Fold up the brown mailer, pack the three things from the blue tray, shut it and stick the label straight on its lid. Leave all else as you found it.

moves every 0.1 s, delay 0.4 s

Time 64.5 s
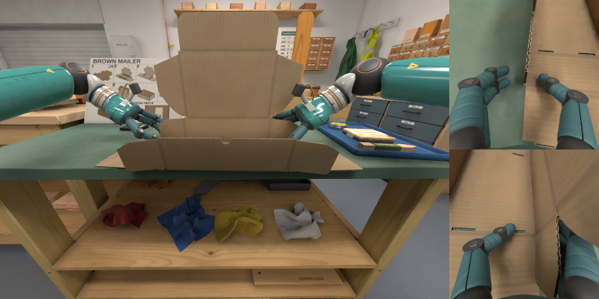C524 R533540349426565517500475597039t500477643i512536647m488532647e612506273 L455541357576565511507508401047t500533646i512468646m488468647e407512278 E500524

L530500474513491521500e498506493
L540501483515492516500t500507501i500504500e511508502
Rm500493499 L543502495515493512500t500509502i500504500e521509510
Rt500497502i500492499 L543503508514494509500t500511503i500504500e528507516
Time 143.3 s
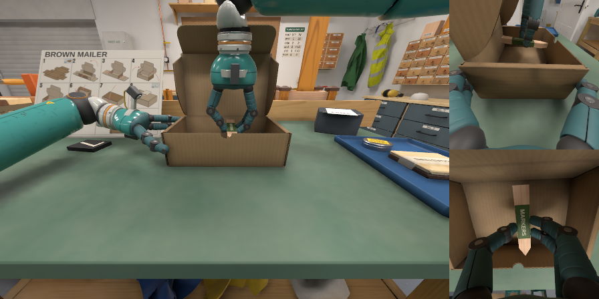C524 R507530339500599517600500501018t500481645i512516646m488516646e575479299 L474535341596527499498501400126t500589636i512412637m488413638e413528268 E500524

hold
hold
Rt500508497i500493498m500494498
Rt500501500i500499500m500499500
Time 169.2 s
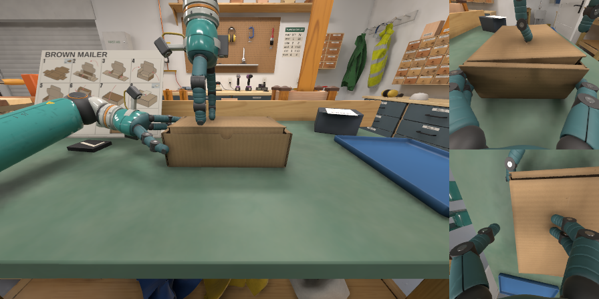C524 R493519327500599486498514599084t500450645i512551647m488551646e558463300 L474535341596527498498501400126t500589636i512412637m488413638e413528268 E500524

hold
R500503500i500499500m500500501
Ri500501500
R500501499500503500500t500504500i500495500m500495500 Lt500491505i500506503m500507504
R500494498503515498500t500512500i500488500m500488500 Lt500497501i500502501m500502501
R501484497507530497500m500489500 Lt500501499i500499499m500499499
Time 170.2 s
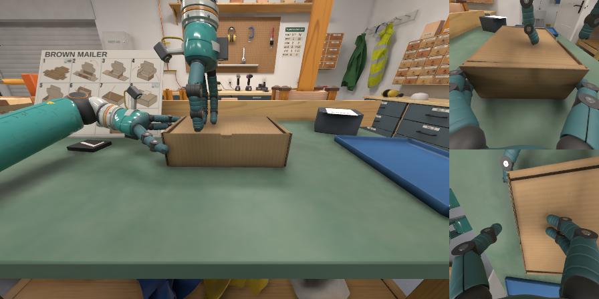C524 R493520325500600491514509599069t500456645i512542647m488542647e560463300 L474535341596527498498501400126t500590635i512411637m488413638e413528268 E500524

R558488487519548508500t500501500i500498500m500498500 L476495498498497501500
R567491489520548512500t500507499i500495499m500494499e570484475 L477490499497496502500m500495498
R568496495518547517500t500502499i500498499m500498499 L481484500492494507500t500502499m500497499
R564498503517544523500t500507499i500493499m500494499 L484478501485492512500m500499499
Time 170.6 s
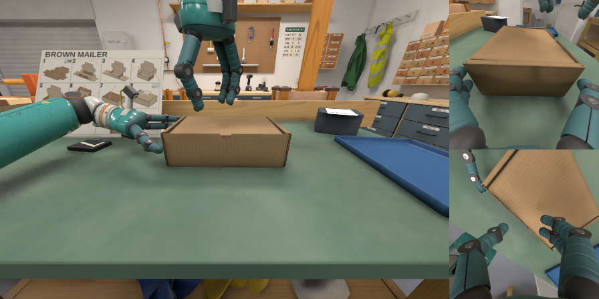C524 R500510323502599513572489569051t500465645i512534647m488533647e569453298 L471535341596527500499501400126t500594633i512407634m488409635e412527267 E500524

R563500510516541528500t500499500i500500501m500502500 L487473502480490516500
R563502515516540532500t500499501i500501501 L489473502477489518500
R561503518514537534500 L491474502477489518500
R561503521511534535500e547506434 L492478502480491515500
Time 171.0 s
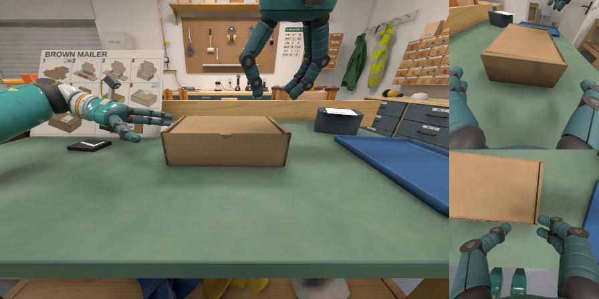C524 R524506321501593537599495512043t500469645i512530646m488529646e598447288 L463530340595532503505495400126t500597630i512403632m488403632e405525265 E500524

R561503525508531538500e535500435 L495487501489495509500
R561503529507528540500e525499442 L498495501496498503500
R560504531506525541500e515497455 L500501500
R557501532506523541500
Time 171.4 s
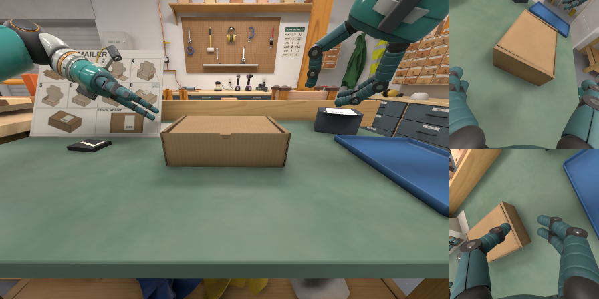C524 R554507328487577563576548456044t500469645i512530647m488530646e626453265 L457518341582557503528465411126t500598630i512403632m488404633e397513270 E500524

R549501528505519536500
R541502523504516530500
R526502515502511520500
hold
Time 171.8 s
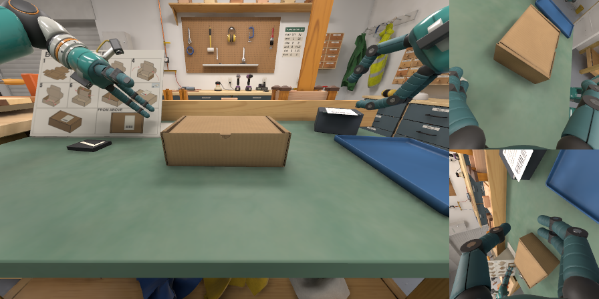C524 R579507341475559577515581443045t500469646i512530647m488530646e638453241 L456516342579561501532460414126t500598630i512403632m488404633e396508273 E500524

hold
R499499500
hold
Rt500502500i500498500m500499501 Lt500496503i500502501m500502501
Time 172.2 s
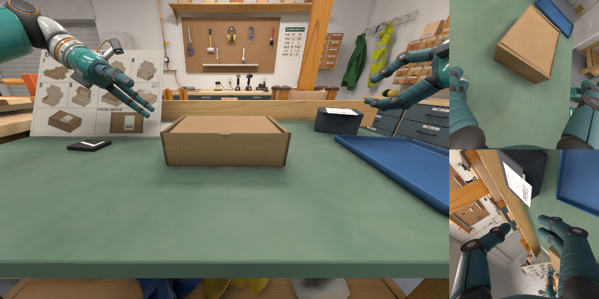C524 R594508349471546584473581447045t500469646i512530647m488530646e639454237 L456516342579561501532460414126t500598630i512403632m488404633e396508273 E500524

R499503502502500499500t500505500i500494500m500496501 L501499500499499501500t500487509i500510507m500511507
R499507503504501498500t500505500m500495500 L502498500498498503500t500486510i500512508m500512508
R497510505505501497500t500505500i500494500m500494500e503521504 L502498501497497504500t500487509i500511507m500512508
R497509506505500497500t500505500i500494500m500494500e505530501 L502497501497497504500t500490507i500510506m500512508
R500510505505501497500t500505500i500494500m500494500e505534498 L503497501497496504500t500490506i500513508m500511507
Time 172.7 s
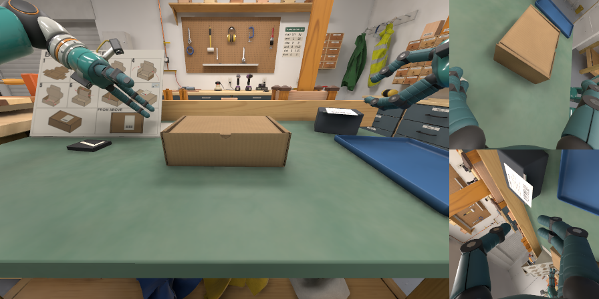C524 R594508349471545584473581447045t500469646i512530647m488530646e640454237 L456516342579561501532460414126t500598630i512403632m488404633e396508273 E500524

R501508504506501497500t500505500i500494500m500494500e504535497 L503497501497496504500t500490504i500512506m500511505e502498503
R501509505507501496500t500505500i500494500m500494500e503537496 L503497501497496504500t500491502i500512504m500513502
R499516509508501495500t500505500i500494500m500494500e499560497 L505497502495494506500t500493501i500512502m500512501
R499517514512502493500t500505500i500494500m500494500e490586494 L506491504493491509500t500497500i500513500m500512500
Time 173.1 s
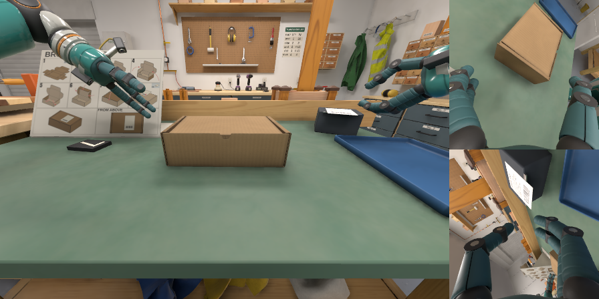C524 R593511351473541587476585453032t500475646i512523647m488525647e641462238 L457515342576565502537459417126t500582641i512416640m488418642e396506274 E500524

R501523515513503493500t500505500i500494500m500494500e478598492 L508492504490489512500t500498500i500512500m500512500
R503519518511502494500t500505500i500494500m500494500e473579498 L511491504488487515500t500495500i500511500m500512500
R503515521509501495500t500505500i500494500m500494500e474554506 L513489504487485516500t500490500i500512500m500512500
R502509522507500496500t500505500i500494500m500494500e479532511 L514490505487483516500t500489500i500512500m500512500e515469519
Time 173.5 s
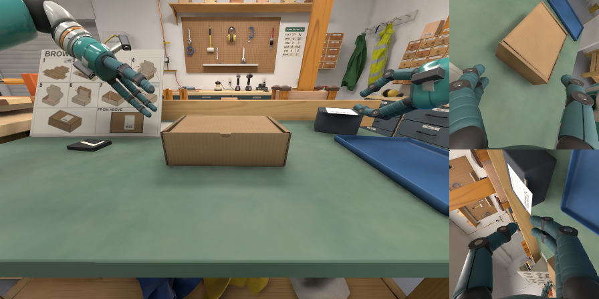C524 R593515354477533591481591462019t500481646i512516647m488518647e642480237 L458514342571570503546457422122t500571645i512430647m488433647e397504276 E500524

R502505520505500497500t500505500i500494500m500494500e484519513 L516492505488482516500t500490500i500512500m500512500e516466518
R501502513t500505500i500500499m500494499e491509509 L518496505489481516500t500491500i500512500m500512500e518468517
Rt500505500 L521501505490480516500t500491500i500512500m500512500e524473517
Rt500503498i500496498 L524502506491479515500t500491500i500512500m500512500e527473516
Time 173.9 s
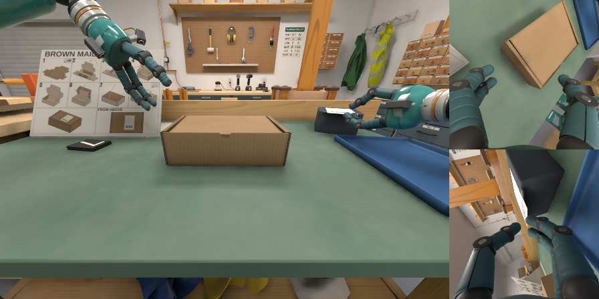C524 R594523362482521596488597477007t500487646i512510647m488511647e632512236 L462510344555584502568457440102t500565646i512445647m488447647e402495283 E500524

Rt500506496i500492497m500494497 L525504506492479514500t500490500i500512500m500512500e532477515
Rt500509495i500489497m500491496 L522506506493481513500t500490500i500512500m500512500e532482513
Rt500510495i500492497 L519504504494485511500t500490500i500511500m500505500e529482510
L511503502497491506500t500489500i500505500m500505500e517488505
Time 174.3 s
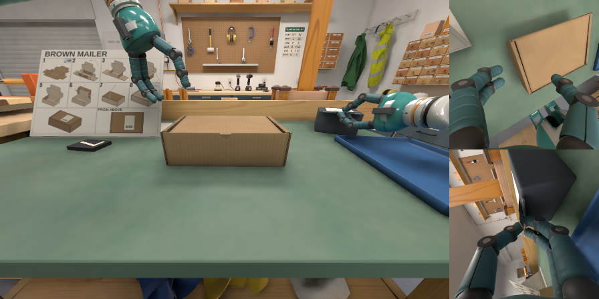C524 R594525368482517597491598481000t500491646i512507646m488506647e628518240 L469509347533594499590468469076t500553646i512459647m488461647e410482290 E500524

Lt500488500i500504500m500503500
L499500500500499500500t500488500
Lt500499500
Lt500496499i500504499m500504499
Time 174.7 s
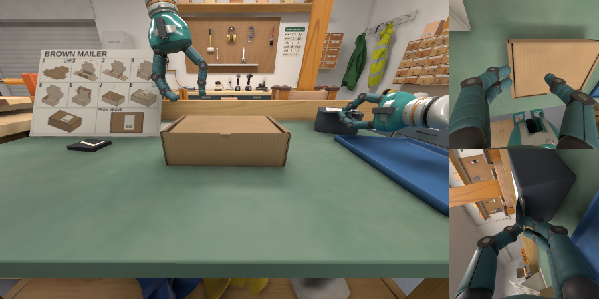C524 R594525368482517597491598481000t500491645i512504646m488505646e628518240 L478511349516599495599484499052t500542646i512472647m488473647e423473296 E500524

L501500500500501500500i500501500m500501500
L500500500t500493499i500503499m500503499
R500499499 Lt500490498i500505499m500505499
R499496498 Lt500501500i500499500m500499500
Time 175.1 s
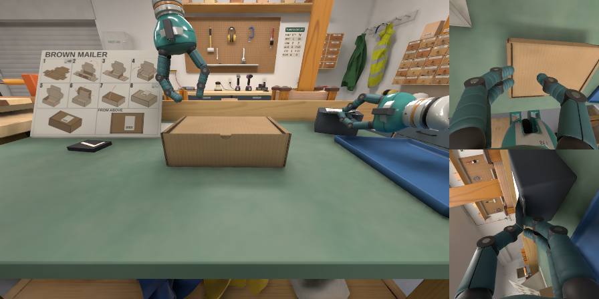C524 R594525368482517597491598481000t500491645i512504646m488505646e628518240 L479511349514599495599486502037t500530646i512476647m488476647e424472296 E500524

R498493496 Lt500500501i500497501m500497501
R497490493e499505495
R496487492e497508494
R494483490501500500500e497509493
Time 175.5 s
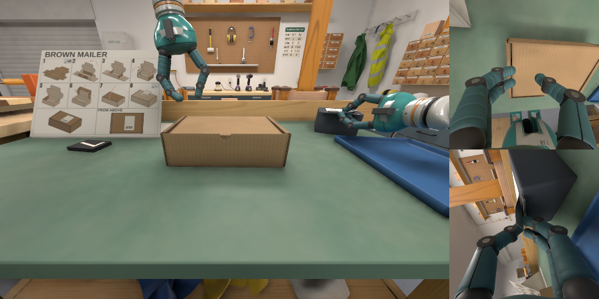C524 R594525368482517597491598481000t500491645i512504646m488505646e628518240 L479511349514599495599486501031t500527645i512478646m488478646e425472296 E500524

R493478487503500499500e497509492
R492477485503500499500e494512491
R492475484503500498500e491515492
R492477484503500498500e490515493
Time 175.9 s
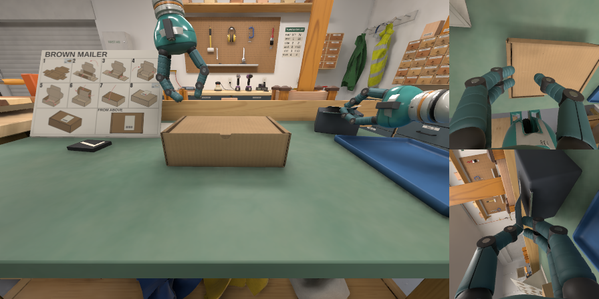C524 R593521365482517597491598481000t500491645i512504646m488505646e627519238 L479511349514599495599486501032t500525646i512477647m488477647e425472297 E500524

R492481485503500499500e490513494
R495487491e494507497
Re498503499
hold
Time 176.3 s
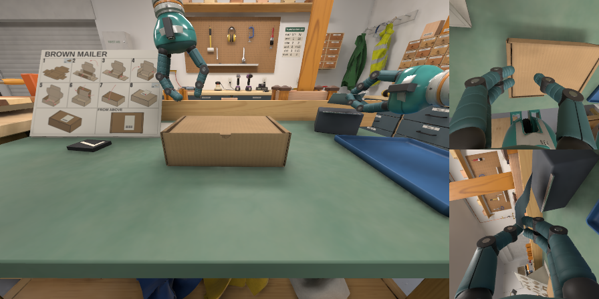C524 R590511359482513598492599485000t500491645i512504646m488505646e625524235 L479511349514599495599486501032t500525646i512476647m488476647e425471297 E500524

hold
hold
hold
R483501493500497500500
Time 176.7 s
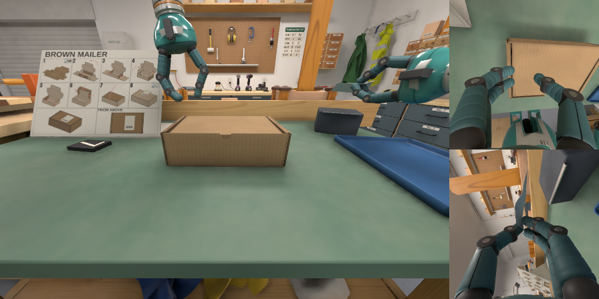C524 R588505355483511598493599488000t500491645i512504646m488505646e623527233 L479511349514599495599486501032t500525646i512476647m488476647e425472297 E500524

R465501487500494499500
R454501482500492499500
R449501480500490500500e483516501
R445502480500489500500e479518502
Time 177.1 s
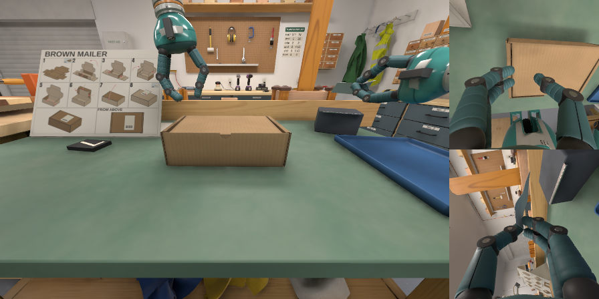C524 R588505355483511598493599488000t500491645i512504646m488505646e623527233 L479511349514599495599486501032t500525646i512476647m488476647e425472297 E500524

R443502480500489500500e480515505
R444502481500490500500e483511508
R445504483499490500500e476515508
R444503486500490500500e468518510
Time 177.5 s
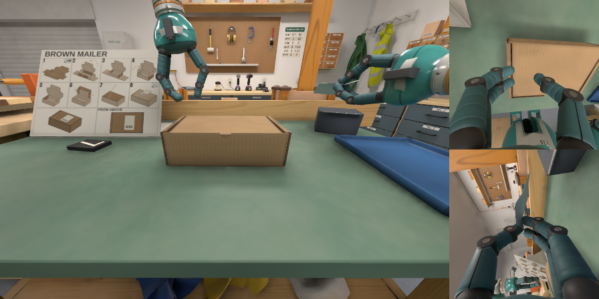C524 R573505349474511596495599487000t500491645i512504646m488505646e617532233 L479511349514599495599486501032t500525646i512476647m488476647e425472297 E500524

R443503487500489500500e470514512
R443505488500489500500e474510513
R445504489500489500500e476507514
R450504490500491500500
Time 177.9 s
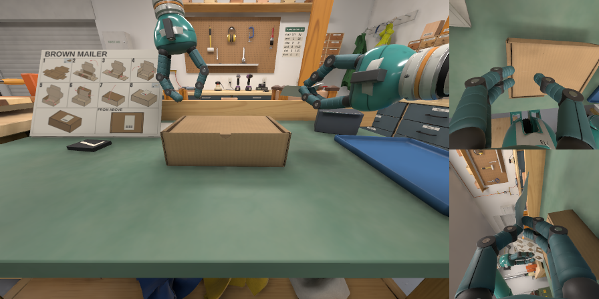C524 R545507339458511590497599486000t500491645i512504646m488505646e608539235 L479511349514599495599486501032t500525646i512476647m488476647e425472297 E500524

R458504491500492500500e471509506
R475502494e478507502
R492500498e491503500
R500500500
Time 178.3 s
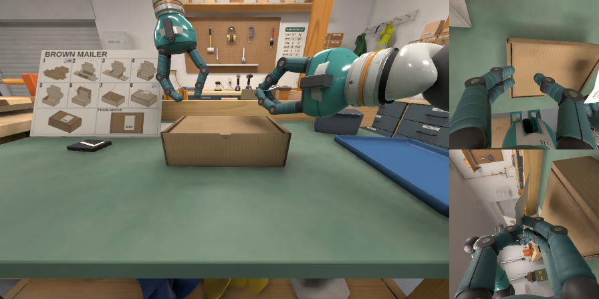C524 R523508334446511583499599486000t500491645i512504646m488505646e595545240 L479511349514599495599486501032t500525646i512476647m488476647e425472297 E500524

hold
hold
hold
R497507498495502500500 L509500500500500502500
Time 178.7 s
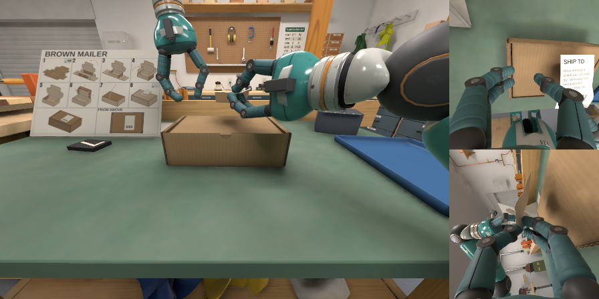C524 R509509331439511578500599486000t500491645i512504646m488505646e586548242 L479511349514599495599486501032t500525646i512476647m488476647e425472297 E500524

R495513495491504500500e479508494 L518501500500500505500
R496513495487503500500t500509496i500492496m500494497e480506499 L525501501500500507500
R499510496484501501500e488500508 L527501501500500508500
R500507498484500501500e493496515 L528501501500500507500
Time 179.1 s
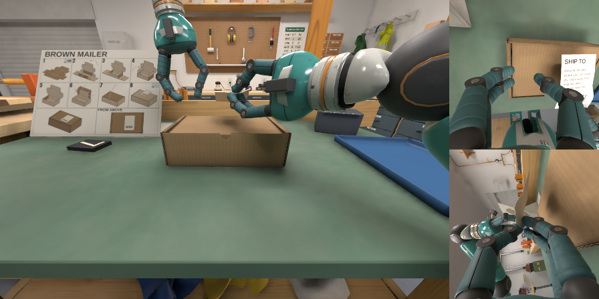C524 R509509331439511578500599486000t500491645i512504646m488505646e586548242 L479511349514599495599486501032t500525646i512476647m488476647e425472297 E500524

R500507498484499500500e494495517 L528504501500500505500
R500506499485499500500e494494517 L528508501
R500505500487500500500 L527510501
R500503500492500500500 L524514500
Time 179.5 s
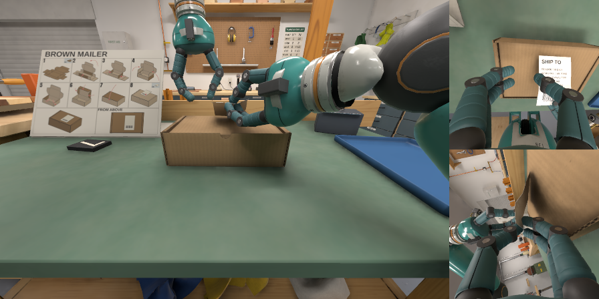C524 R508515329442525577499595469000t500491645i512504646m488505646e579549242 L488511350505600495600495501032t500525646i512476647m488476647e436469299 E500524

L522515500
L515517500
R500500500 L508516500
L502516500
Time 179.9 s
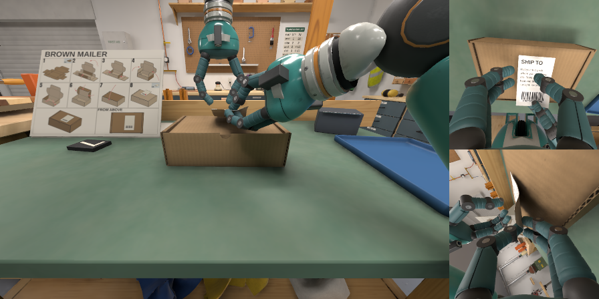C524 R507517328441539571499587451000t500491645i512504646m488505646e577547248 L498514350501600494600500501032t500525646i512476647m488476647e450468299 E500524

L500514500
L500510500500500500500
hold
hold
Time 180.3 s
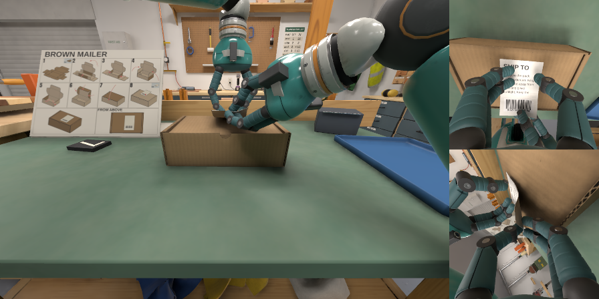C524 R508518328441542569499585447000t500491645i512504646m488505646e576547249 L506521350501600495600500501032t500525646i512476647m488476647e456471298 E500524

L499509500499500500500
Li500499502
Rt500507497i500494498m500495498
Rt500502499i500498499m500498499
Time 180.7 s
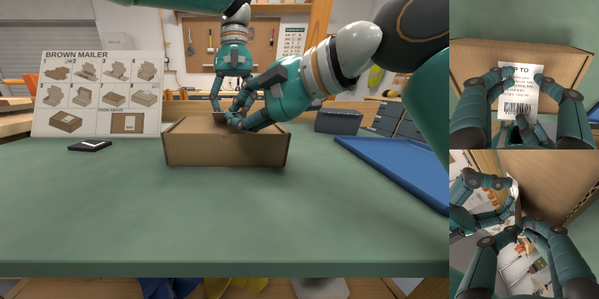C524 R508518329441542569499585447000t500491645i512503646m488505646e577547249 L506523350500600496600500502031t500525645i512477645m488476647e456472298 E500524

Rt500499500i500501500m500501500
Rt500498500i500502500m500502500 Li500499503
Rt500497500i500503500m500504500 Li500498503
Rt500496500i500504500m500505500
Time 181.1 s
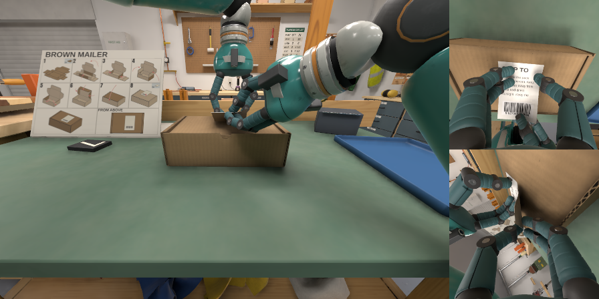C524 R508518328441542569499585447000t500491645i512503646m488505646e577547249 L506523350500600496600500502031t500525645i512477645m488476647e456472298 E500524

Rt500493500i500511500m500511500
Ri500512500m500511499
Ri500510500m500510499 Li500497503
Ri500505500m500506499
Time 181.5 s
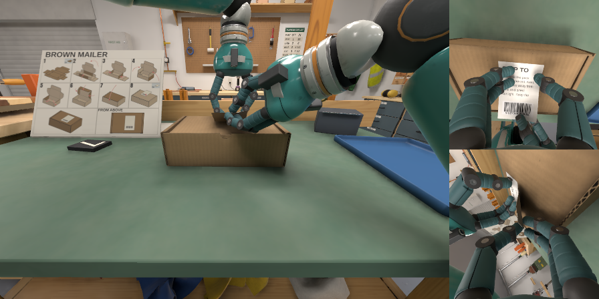C524 R508518328441542569499585447000t500490645i512505646m488507647e577547249 L506523350500600496600500502031t500525645i512477646m488476647e456472298 E500524

hold
Rm500499500 Li500496503
Ri500504501m500496501
hold
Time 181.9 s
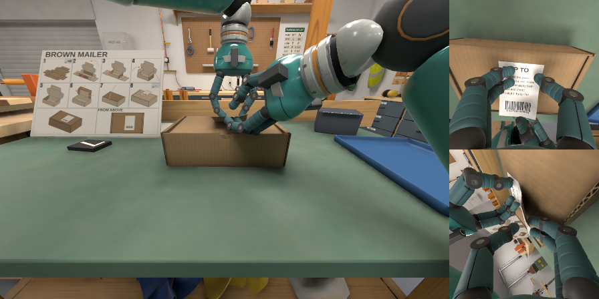C524 R508518329441542569499585447016t500483645i512515646m488518647e577547250 L506523350500600496600500502031t500525645i512477646m488476647e456472298 E500524

Li500495503
R500501499i500504501
R500501497
R500500494 Li500494503
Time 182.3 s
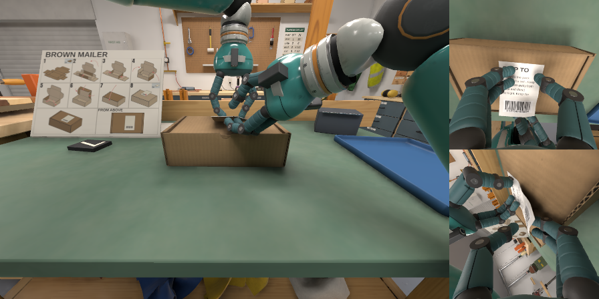C524 R507518328441542569499585447018t500482645i512515646m488520646e577547250 L506523350500600496600501502031t500525646i512477646m488476647e456472298 E500524

R501499492
R501498488
R503498487 Li500494503
R503498487 Li500493503
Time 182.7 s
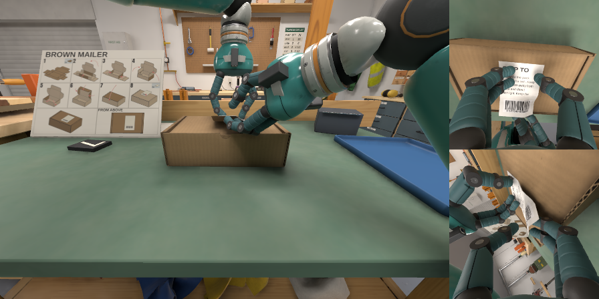C524 R507518328441542569499585447017t500482645i512516647m488517647e577547249 L506523350500600496600501502031t500525646i512477646m488476647e456472298 E500524

R503498488i500499500
R502499492i500498499
Ri500497499
hold
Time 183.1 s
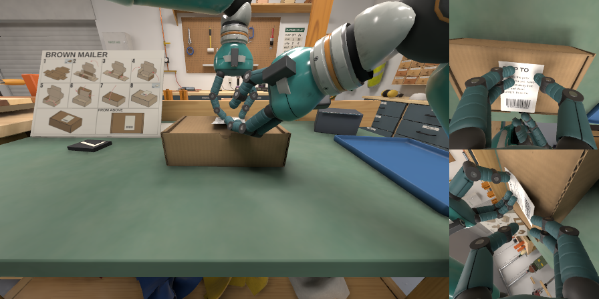C524 R508517323441542569499585447018t500482645i512519647m488517647e577548247 L506523351499600496600501502031t500525646i512477646m488476647e456472299 E500524

Ri500499500 Li500492503
hold
hold
R500501502
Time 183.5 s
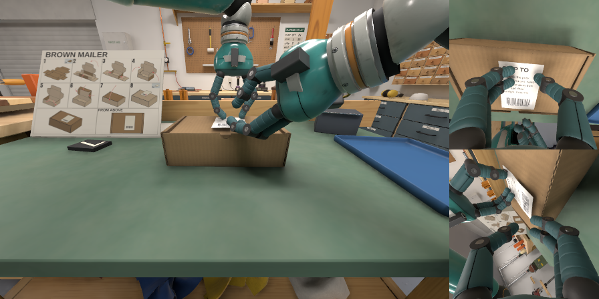C524 R509516319441542569499585447018t500482645i512518647m488517647e578549245 L506523350499600496600501502031t500525646i512477646m488476647e456472298 E500524

R500501503 Li500492503
hold
Li500491503
hold
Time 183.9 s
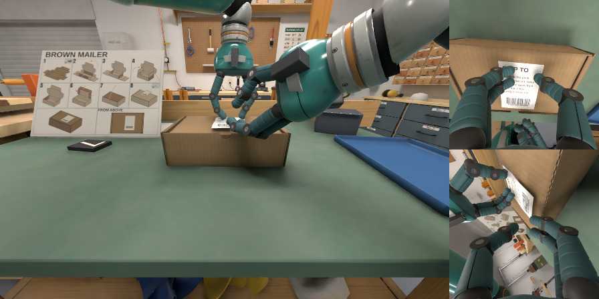C524 R509516319441542569499585447017t500482645i512517646m488517647e578548245 L506523350499600496600501501031t500525646i512477646m488476647e456472298 E500524

hold
R516492501496493499500t500491500i500508500m500508500 L499501501
R533483502493485499500t500483500i500517500m500517500 L499493499
R544477505492484499500t500476500i500524500m500524500 L499490489i500492503
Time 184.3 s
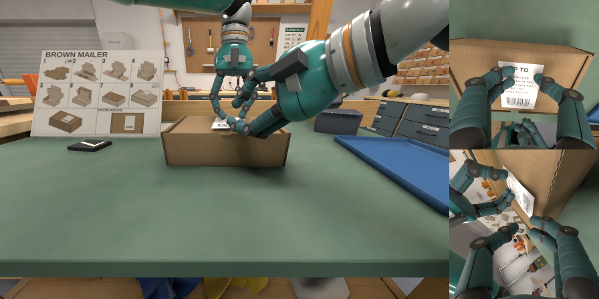C524 R509516320441542569499585447017t500482645i512517646m488517647e578548246 L506523350499600496600501501031t500525646i512477646m488476647e456472298 E500524

R546477507492488499500t500476500i500525500m500525500 L499491478i500502499
R547479512493493499500 L498499477i500506498
R548481519494497499500m500510499 L499507484i500507497
R549483523494499499500e521476515 L500514493i500505498
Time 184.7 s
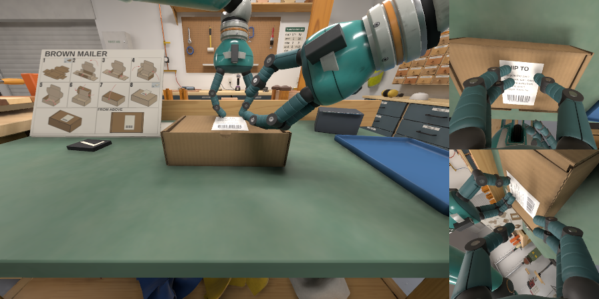C524 R518511320433547558507581442037t500472646i512526647m488526647e585544250 L506520350500600495600500502035t500525646i512470649m488476647e456471298 E500524

R548485525494501499500e517476515 L501515499
R543487523495501499500e516477513 L501510500
R536489520496501499500e514479511 L500506500500500500500
R522495513497501499500 Li500501501
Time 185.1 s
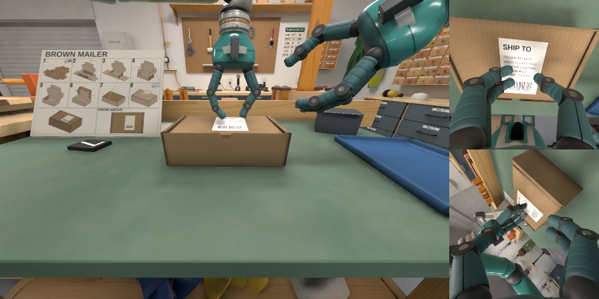C524 R538503326430554547514575435077t500452646i512547647m488547647e599533259 L506521341500600495600500502033t500525646i512474647m488476647e448473299 E500524

L500504500
L500497499
L500490497
R500500500 L500488487
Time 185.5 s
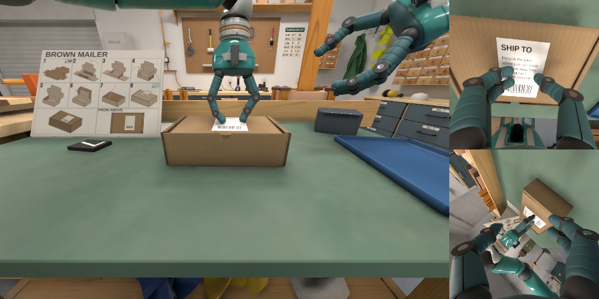C524 R555497335431558543514570430079t500452645i512547647m488548646e606523265 L506523342500600496600500502032t500525646i512475646m488476647e448474299 E500524

L500492476e485494500
L499501477e485497500
L500508484
L500515493
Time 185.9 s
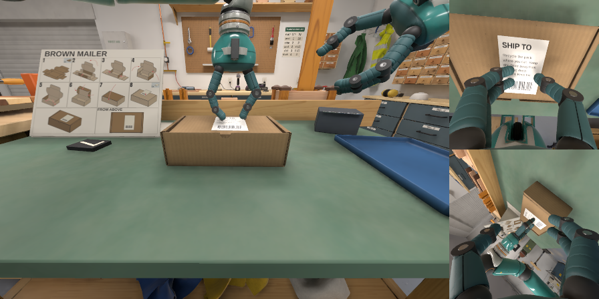C524 R556497336431558543514569429079t500452645i512547647m488548646e607522265 L506520340500600495600500502032t500525646i512476647m488476647e447473299 E500524

L500514499
L500509501
hold
hold
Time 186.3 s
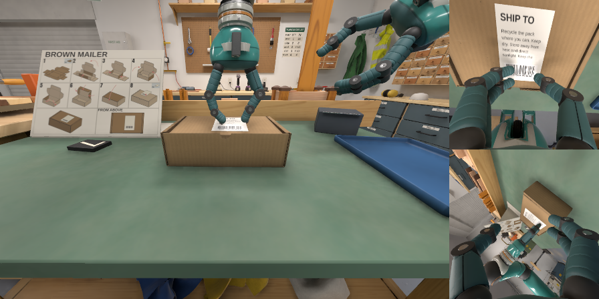C524 R556497336431558543514569429079t500452645i512547647m488548646e607522265 L506522332500600495600500502032t500525646i512476647m488476647e442473299 E500524

L501503500
L501490500
L499475500e499481501
L490466502501500499500e489472500
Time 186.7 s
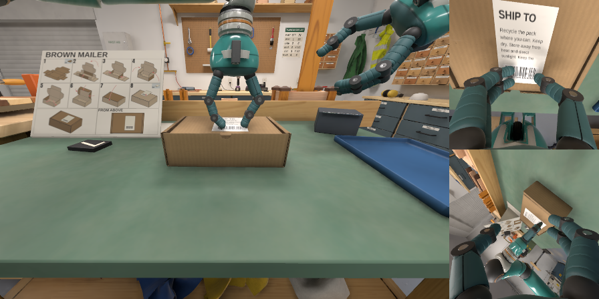C524 R556497336431558543514569429079t500452645i512547647m488548646e607522265 L506524332500600495600500502032t500525646i512476646m488476647e442475299 E500524

L479469505502500497500e477478498
L468475510504500494500
L460479513506499491500
L460483513507499490500
